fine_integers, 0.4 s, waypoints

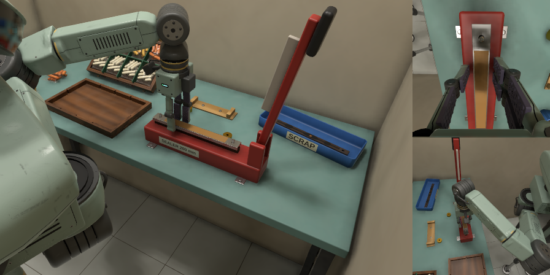R 571 137 82, 0 0 -100, 95 32 0, 38. Base. Camera 157 -396 577, 54 55 -64, 73 -68 3
57079,13678,8171,-18309,-25505,25,3849,0,0,0

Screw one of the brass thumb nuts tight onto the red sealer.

58190,12899,11317,-18417,-25429,37,3853,5,-1,1
